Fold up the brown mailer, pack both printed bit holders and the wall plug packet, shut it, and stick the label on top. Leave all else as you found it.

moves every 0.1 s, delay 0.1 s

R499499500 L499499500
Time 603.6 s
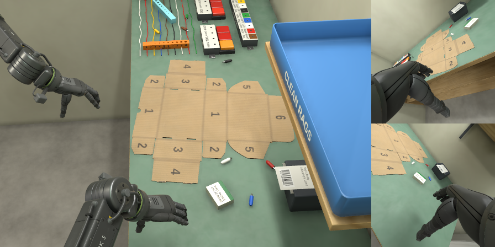C546 R483707373500600500591500540081t513490603i518589604m503590605r489590602l476588586e439663291 L423703460500600500409500459081t513510603i518411604m503410605r489410602l476412586e346650503

R499497500 L499497500
R499492500e501493501 L499492500e501493500
R499484500e501485501 L499485500e501485500
R499476500e500477501 L499476500e501477500
R498470499e500473501 L499470499e500473499
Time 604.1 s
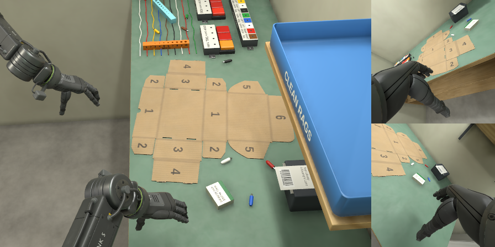C546 R483702373500600500591500540081t513490603i518589604m503590605r489590602l476588586e439659291 L423699460500600500409500459081t513510603i518411604m503410605r489410602l476412586e346646503

R498470499e500474501 L499469499e500474499
R499473500e500476501 L499473499e500476500
R499476500e501478501 L499477500e501478500
R499476500e501477501 L499477500e501477500
R499475500e501476501 L499476500e501476500
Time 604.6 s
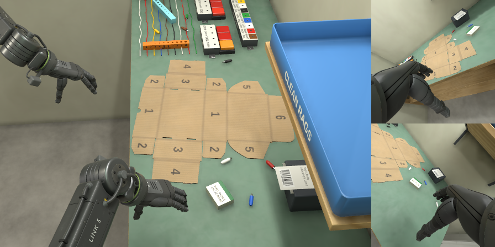C546 R483691373500600500591500541081t513490603i518589604m503590605r489590602l476588586e439648291 L423687460500600500409500460081t513510603i518411604m503410605r489410602l476412586e346635502

R499475500e501475501 L498475500e500475500
R499475499e501475501 L498475500e501475500
R499474499e501474501 L499474500e501474500
R499474500e501474501 L499474500e501474500
R499474500e501474501 L499474500e501475500
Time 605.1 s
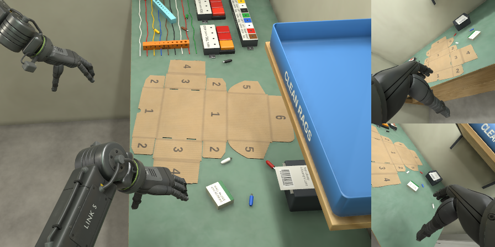C546 R483680373500600500591500540081t513490603i518589604m503590605r489590602l476588586e439637291 L423676460500600500409500459081t513510603i518411604m503410605r489410602l476412586e346624502

R499478500e501475501 L499478500e502476500
R499485500e501481500 L499485499e502481501
hold
hold
L499499500
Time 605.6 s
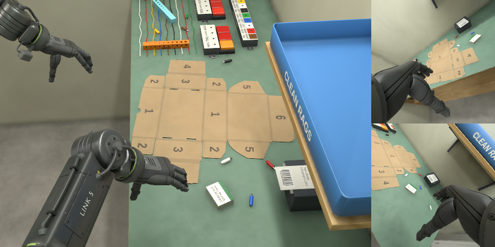C546 R483674373500600500591500541081t513490603i518589604m503590605r489590602l476588586e439630291 L423671460500600500409500460081t513510603i518411604m503410605r489410602l476412586e346617503

hold
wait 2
B500502499
B502507497
B505515493
B509525489
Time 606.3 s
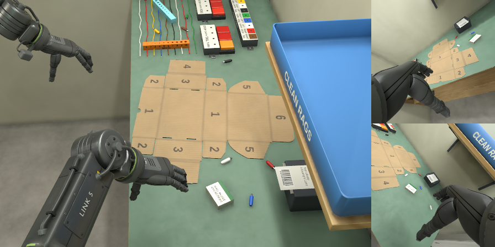C546 R483674374500600500592500540081t513490603i518589604m503590605r489590602l476588586e438630293 L423670461500600500408500460081t513510603i518411604m503410605r489410602l476412586e347617505

B511534485
B514542482
B516549479
B519555476
B520560473
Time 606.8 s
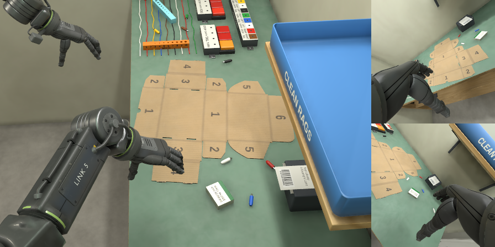C546 R480674389500600500594500533081t513490603i518589604m503590605r489590602l476588586e430630310 L427670480500600500406500467081t513510603i518411604m503410605r489410602l476412586e354617528

R499499500 B522564471
B523567470
B524568470
B524569470
B523568470
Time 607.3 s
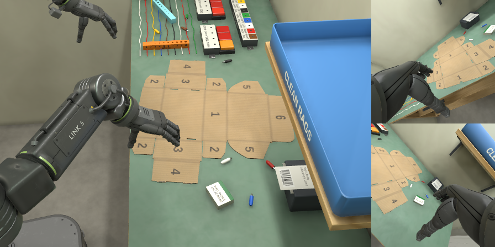C546 R479674410500600500597500523081t513490603i518589604m503590605r489590602l476588586e421630337 L436671506500600500403500477081t513510603i518411604m503410605r489410602l476412586e368617562

B522566470
B521563472
B520559474
B518553477
B516546479
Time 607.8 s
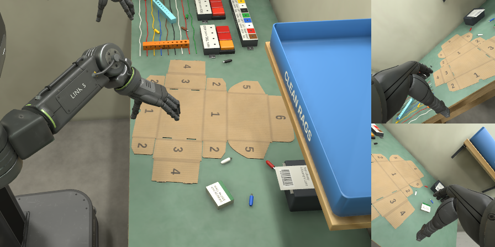C546 R479674431500600500599500513081t513490603i518589604m503590605r489590602l476588586e414630363 L446671530500600500401500487081t513510603i518411604m503410605r489410602l476412586e384617592

B513539483
B510532486
B507523490
B505514494
hold
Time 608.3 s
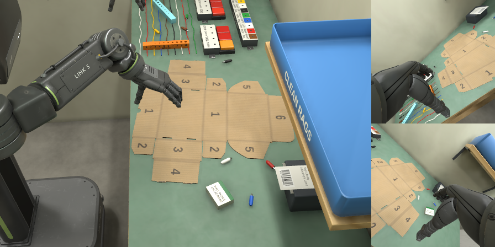C546 R480674440500600500600500509081t513490603i518589604m503590605r489590602l476588586e412631375 L451671541500600500400500491081t513510603i518411604m503410605r489410602l476412586e392617606

hold
hold
hold
hold
hold
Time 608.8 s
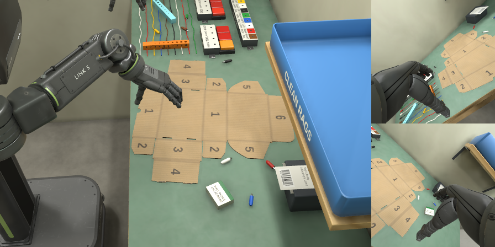C546 R480674439500600500600500509081t513490603i518589604m503590605r489590602l476588586e412630375 L451670540500600500400500491081t513510603i518411604m503410605r489410602l476412586e392617606

hold
hold
hold
Lt501500500i500499500
Lt520487502i501492497m500496500r500499500
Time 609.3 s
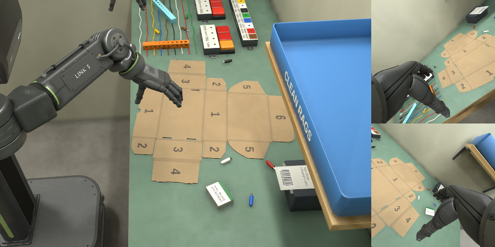C546 R480674439500600500600500509081t513490603i518589604m503590605r489590602l476588586e412630375 L451671541500600500400500491081t513510603i518411604m503410605r489410602l476412586e392617606

Lt544462495i502484491m500486497r499492497l499498499
Lt549437479i504471480m500473490r498483492l496493495
Lt527424463i504473479m500471487r497479488l492488490
Lt497435463i503483485m500475484r497478485l492488488
Lt484460476m500488490r498487490l494492491
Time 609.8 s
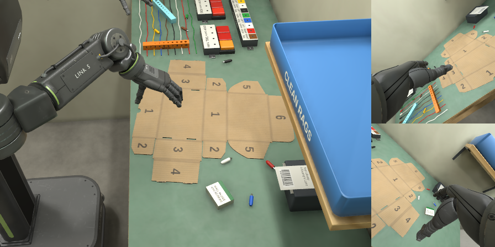C546 R480674439500600500600500509081t513490603i518589604m503590605r489590602l476588586e412630375 L451671541500600500400500491039t565432572i522382584m503378593r487388591l470403579e392617606

Lt484483491i501497496m500494494r499492493
Lt489494499m501497497r499496495l498497496
Lt494497499i500498497
L500500499500501500500
L502501495501504500500
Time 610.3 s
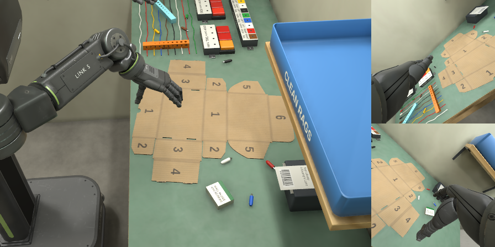C546 R480674439500600500600500509081t513490603i518589604m503590605r489590602l476588586e412630375 L451671541500600500400500491025t547413563i522381584m504371586r485379582l467400575e392617606

L505502490501507499500e511506496
L508503484502511498500e517511494
L510504478502515498500e521517494
L513505472502519497500e526521490
L515506467502522496500e529528489
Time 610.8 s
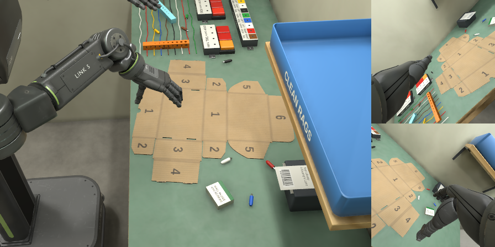C546 R480674439500600500600500509081t513490603i518589604m503590605r489590602l476588586e412630375 L456672534502600503400501509024t547413563i522381584m504371586r485379582l467399575e399622603

L516508462501524495500e531536488
L517509458499525495500e531543487
L518509456497525494500e529550486
L519509456495525492500e526557484
L520510460493523491500e520566483
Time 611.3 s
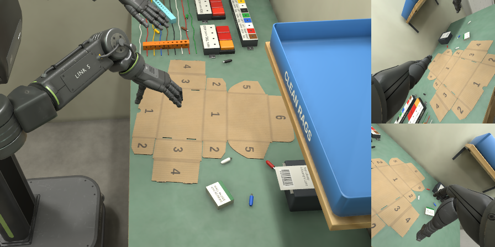C546 R480674439500600500600500509081t513490603i518589604m503590605r489590602l476588586e412630375 L464676516510600500410509543024t547413563i522381584m504371586r485379582l467399575e412639597

L521511466491520490500l500498497e513572481
L523514474490515490500e505577480
L526518484490511491500e496579480
L528525497490506491500e487580478
L528532509491501493500e477578478
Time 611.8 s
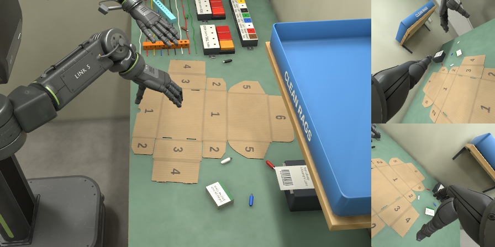C546 R480674439500600500600500509081t513490603i518589604m503590605r489590602l476588586e412630375 L475682505521596484425526560024t547413563i522381584m504371586r485379582l467399574e415670589

L526541521493497494500e469574478
L522550531496494496500e463568478
L517557540498492498500e458561479
L510562545500490500500e456552480
L503564547502489502500e456544482
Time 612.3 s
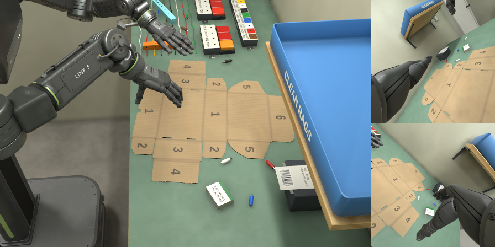C546 R480674439500600500600500509081t513490603i518589604m503590605r489590602l476588586e412630375 L485702517527594479422534552024t547413563i522381583m504371586r485379582l467399574e400698580

L496562545504490503500e458536484
L492557541504491504500e463528486
L490548535504492504500e469521488
L490537528504494503500e476514491
L491524518503496502500l499498498e485509494
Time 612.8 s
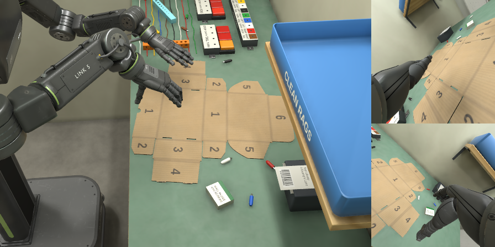C546 R480674439500600500600500509081t513490603i518589604m503590605r489590602l476588586e412630375 L482726534524596487414528543025t547413563i522381583m504371586r485379582l467398574e384710574

L494512510e492504497
L497505504
Ll500498498
Ll500498498
hold
hold
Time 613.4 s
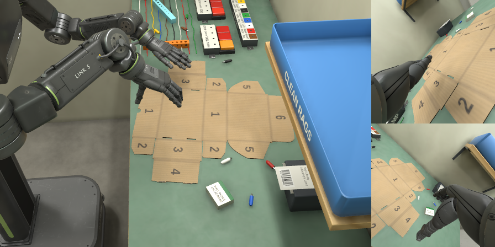C546 R480674439500600500600500509081t513490603i518589604m503590605r489590602l476588586e412630375 L481729537523597489413526542025t547413563i522380583m504371586r485379582l467396571e382711573

hold
Ll500501501
L498498501
hold
Ll500501501
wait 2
Rt502501500i500501500
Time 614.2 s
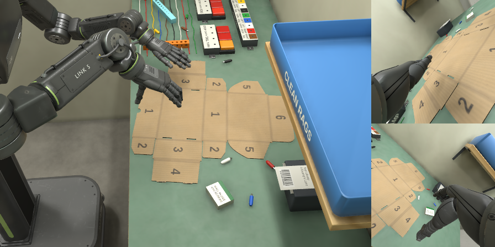C546 R480674439500600500600500509081t513490603i518589604m503590605r489590602l476588586e412630375 L480729537523597489413526542025t547413563i522380582m504371586r485379582l467397572e382711574

Rt523515502i501505498m500505499r500502500
Rt545540494i502519490m500516497r499509496l499503498
Rt548564477i504527482m500526491r498520490l496506496
Rt523576462i504524482m500531483r497523487l492512490
Rt493564463m500523484r497522484l491513488 Li500499498
Rt482539475i501505495m500512490l494508492
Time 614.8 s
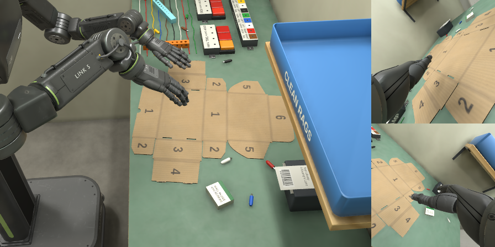C546 R480674439500600500600500509045t566560579i522616587m503620594r487612592l471596580e412630375 L480729537523597489413526542025t547413563i522380582m504371586r485379582l467397572e382711574

Rt489516489m501506495l497504495
Rt493506497i500501499r499503497l499502497
Rt496502500
R500501503499499499500m500500499
R502503508498496499500i500500499m500499500e508504505
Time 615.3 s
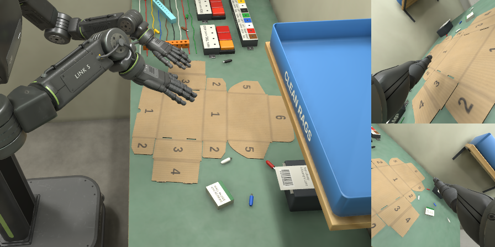C546 R480674439500600500600500509025t548587562i522619584m504629585r485622582l467600575e412630375 L480729537523597489413526542024t547413563i522381583m504371586r485379582l467397572e382711574

R505507515496493497500e514507509
R508512524494490496500m500499500e521513513
R510517533493487494500i500503496m500499500e526518517
R510521542494483493500m500499500e530526522
R509525551495481492500m500504495e532535526
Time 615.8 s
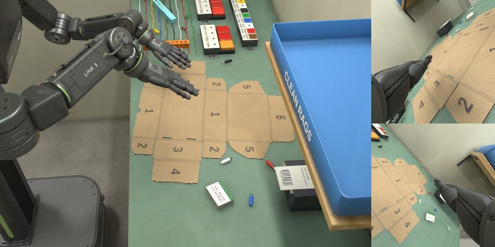C546 R483679448505600493597496522021t547587563i522617585m504624591r485622582l467601575e421636381 L481729537523597489413526542024t547413563i522381583m504371586r485379582l467397572e382711574

R507529559497480491500e531545529 Le501500499
R504532565499480491500i500499500e529555533
R500533568502480490500i500502497e523565537
R496533568505483490500e514574538
R492533564508487491500e503581540
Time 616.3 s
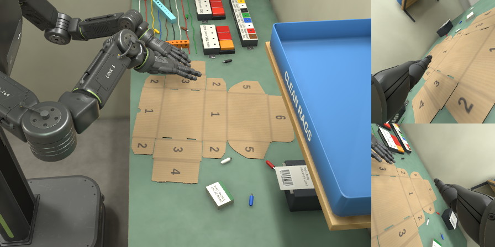C546 R486691474520598494586486549022t547587563i522617586m504626589r485622582l467601575e432659395 L481729537523597489413526542024t547413563i522381583m504371586r485379582l467397572e382711574

R490532557510492492500m500499500e492585541
R491532546511497493500m500503496e479585541
R492533533511502495500e468581540
R492536520510506497500e458575538
R492539507508510500500e452567536
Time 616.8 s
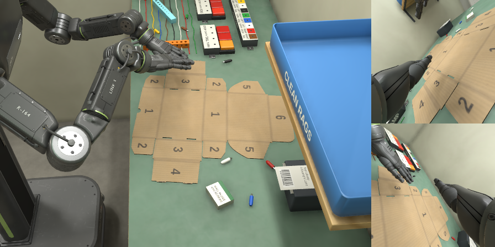C546 R483705496529595510580471553022t547587563i522618585m504626589r485622582l467601574e423693412 L481729537523597489413526542025t547413563i522381583m504371586r485379582l467397572e382711574

R492541497505512501500e449557533
R491541489503513503500m500499500e449546530
R490539485501513504500e452536526
R490535483500512504500e459527521
R491529485499509504500m500505494e468519517
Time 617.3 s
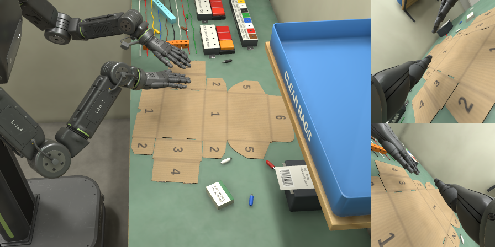C546 R480722494527596511589471536021t547587563i522618585m504624592r485622582l467601574e402713424 L480729537523597488413526542025t547413563i522380583m504371586r485379582l467397572e382711574

R492521488498506503500i500499500e478512511 Li500499499
R495511493i501502497
R497504497499502500500l499502498 Li500499498
Ri501504495 Li500498498
Rm500499500
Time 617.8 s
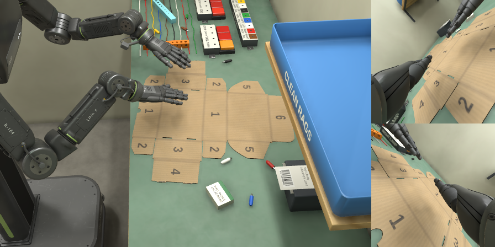C546 R477729490525597508592474530022t547587563i522617585m504626589r485622582l467602573e396716426 L480729537523597488413526542025t547413563i522380583m504371586r485379582l467397572e382711574

Rm500502497l500502498 Li500499498
Rl500502498 Li501499498
hold
Li500499499
R499499499i500499500 Li500498498
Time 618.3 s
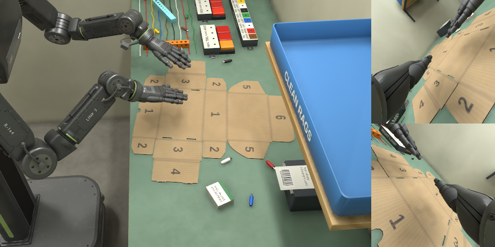C546 R477729490525597508592474530022t547587563i522618585m504626590r485622582l466604570e396716426 L480729537523597488413526542025t547413563i523381583m504371586r485379582l467397572e382711574

Ri500502497
Li500498498
Li500499498
hold
hold
R498517500 L499514500i500499499
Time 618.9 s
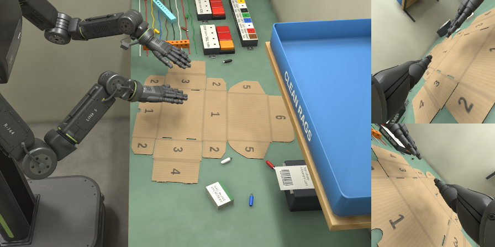C546 R477729490525597508592474530022t547587563i522618585m504626590r485622582l466604570e396716426 L480729537523597488413526542025t547413563i522380582m504371586r485379582l467397572e382711574

R498534501 L499528501
R497547502 L498540501
R497547502 L498541501i500498498
R498539501 L498536501
R498530500 L499530501
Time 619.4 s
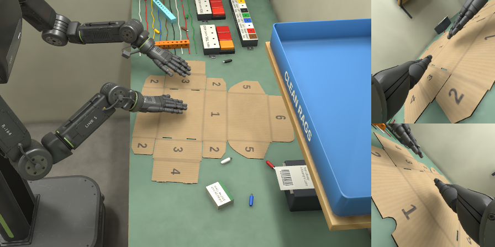C546 R477744490525597508592474530022t547587563i522618585m504626590r485622582l466604570e391718427 L480742538523597488413526542025t547413563i522379581m504371586r485379582l467397572e379713572

R499522499 L499523500
R499519499m500503496 L499519499
R499516499500500501500i500502497m500498502 L499517499
Ri501500499m500499501 L500516500m500503503
Rm500496504 L501513500i500501501m500503503r500499500
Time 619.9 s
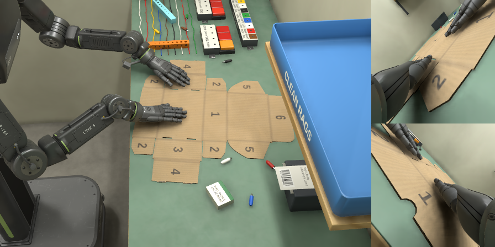C546 R476751490528596509591471530027t547587563i522622580m503631583r485624580l466604570e389718428 L480751537525596488413527542027t547413563i522378580m504369583r485378580l467397572e378714571

Ri501497503m500496504 L501510500501501502500i500502502m500503504r500500501
Ri501497503r501497503 L501508500i500502502m500505505r500502503
Ri501496503m500495504 Li501503503m500505506r500504505
Rm501495505r501496504 Li501503504m500506507
R499507499i502496502m501495504 L498507500i501504504m500505505r501505506
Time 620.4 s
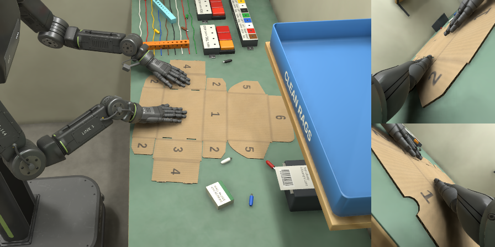C546 R476752490528595509591470529028t547587563i522623578m503633581r485624578l466604570e388719428 L480752538527595487414530542028t547413563i522377578m504368581r485376579l467397571e378714571

R488506499499499505500m501495504r500497504 L486507500502499505500i501504504m500505506r501506506
R475506500499497505500i502496505m500494505 L471507501502497505500i501504504m500505506r501506507
R464506500499496504500i501495506m500493508r500496505 L458507501502496505500i501505504m500506507r501507507
R459505500498496503500i501494507r501494507 L452507501501496504500r501507507
R459505500498496503500i501494508m501492510r501493508l500499501 L451507501501497504500i501504503m501506508r501507507
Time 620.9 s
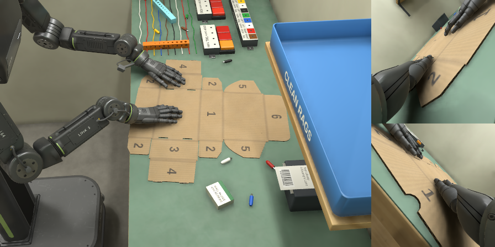C546 R469752490527596510590471532028t547587562i523624576m503633578r485626576l466605569e382720424 L472751537527596488413530539028t547413563i522377578m503368581r485376580l467397572e366716572

R460505500499496504500i501494508m501492510r501493508 L452508501501497505500m501507508r501505504
R460506500499496504500i501494508m501492510l500499501e478499485 L453508501502497505500i501505504m501507508r501508507e456501496
R460506500499496504500i500492509m501491511r501493508l500499501 L453508501501496505500m501509510r501506504
R460506500499495504500r501493509 L453507501501496505500
R459506500499495504500i500492509m501491511r501492509 L452507501501496505500i500505506m501511513r501504503
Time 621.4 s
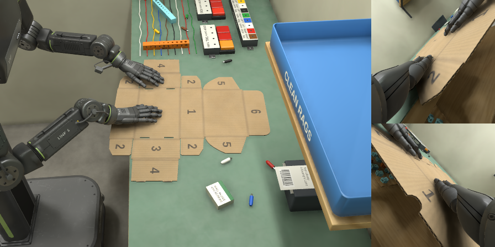C546 R453751490527596511588470537028t547587562i523623578m503632581r485624578l466604571e371720418 L452752537528595490411530534027t547413563i523378577m503368581r485376578l467397571e347715570

R460507500498496504500i500492509r501492509 L453507501501496505500i500505507m501511512r501505506
R462507501498496504500i500492509m501490511r501490510 L455507501m501512513r501505506
R472507500i500493507m501490511r501490511 L468507501501498504500i500506507m502514514r501506507
Ri500493508m501489512r501490511 L482507501i500506507m502514514
R493508500498499505500r502490511 Li500506508m502514514r501506507
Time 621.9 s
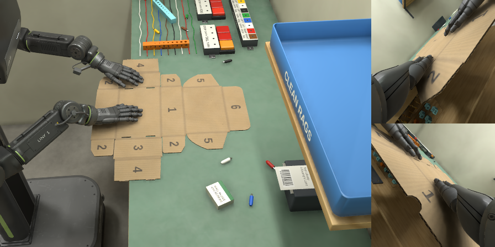C546 R439751490527595513586470541026t547587562i522621580m503631583r484623580l466603571e361718414 L436752537529595491409530530027t547413563i523378578m503368582r485377579l467397571e331712568

Ri501493508m502488512 Li499506508m501514514r501506507
R498508500i501492509m502487513r502489510 L498507501m501515515
Rr502489511 L498504501i499508509r500506508
Rm502487514 L500490500m502516515r500507508
Ri501493508m502486514r502489510 L502476500m502516515
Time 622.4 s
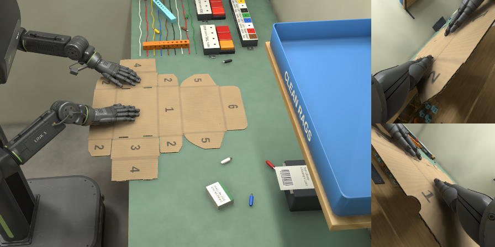C546 R438751490527595513586470542026t547587562i522621581m503630584r484622581l466603571e361718414 L435751537529595491409530530026t547413563i523379581m503370584r485378581l467397572e331711568

Ri501493507r503490509e517498491 L503477500i499507507m501515513
Rm503488512r503490509e530495482 L502485500501500503500i500500499m501512509r500499499
Ri501493507m503488512r503490509e540493477 Li500496495m499496497r500496496
R499511499499500503500i501493507r503490509e532493481 L506491504500502501500i500494494m499490492r500495495
R501513500502500497500i501493506r503491509e513496489 L515479511500505500500m499489491
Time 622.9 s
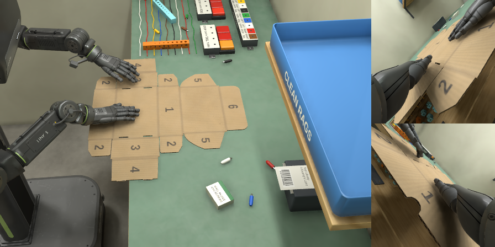C546 R438751490528595514586469541025t547587562i522620582m503629585r485621582l466603571e370716408 L435745537525597492408526530017t547413563i522383585m505383596r485381585l467397572e333712569

R503516501504500492500m503488511 L526473522500510499500i500498498m499492492
R504517502505500489500i501494505 L536477532499514499500i500499499m500494494e545481555
R504516501504500487500i500494504m502488510 L543484540499518498500m500496496e551472560
R505516501502500486500i500495503r501493506 L548487545498519498500e553466555
R507515500500500485500i500496502m502490508 L549488547498519498500e552467544
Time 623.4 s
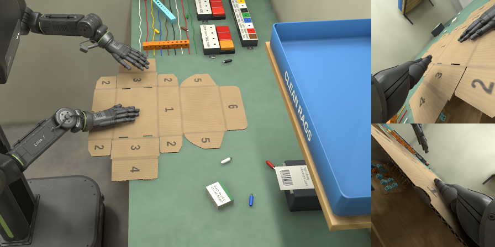C546 R441753491545586521578450537022t547587562i523618584m504626589r486619585l466603571e363717410 L448736548524596487416527547025t547413563i522379581m504371585r485379582l467397572e351704591

R507515500499500484500i500497501r501495505e483504520 L548488547498518498500e551474529
R508516499499500484500i500498501m501493506r501496504e492505516 L550494542498516498500
R509516499499500484500i499499501 L553504533498514498500
R508514500499500487500i499500500m501493506r500496504 L556515523498512498500
R506511500499500492500i499500500m501493507r500496504 L558521519498511498500
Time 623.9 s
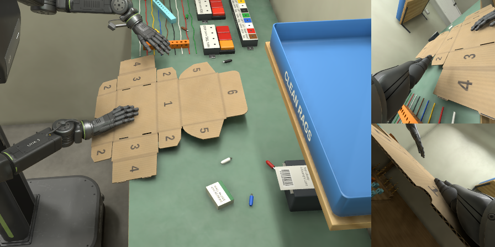C546 R444756491567571522562430536023t546588562i523619582m504627587r486620584l466603571e360718415 L469734567522595478431531565025t547413563i522379581m504371585r485379582l467397572e375698596

Rr500496504 L556523509499510498500
Rt501499501i500500501 L550524494498510498500
Ri500497504 L541525474498509498500
Rt501499502i500499502m502492508 L532524457499508498500
Rt502498502i500498503r501496505 L524522446499506498500
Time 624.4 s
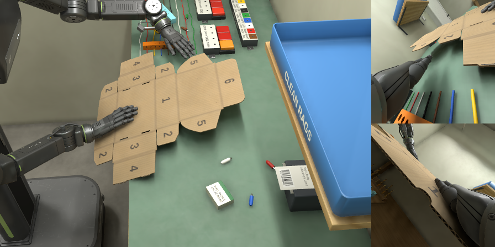C546 R445757492571567523557426536024t545588562i522620581m504628586r485621582l466603571e361718415 L491743566521593471442536573025t547413563i522379581m504371585r485379582l467397572e402696581

Ri500498503 L517518440499505498500
R500505499498500507500t501498502i500497504 L513514438498504498500
R496502498498500516500t500499502i500496505r501494506 L510512437498503498500
R494498498498500523500t501499502r501493506 L507508448498502498500
R492496498497500526500r501494506 L504505468
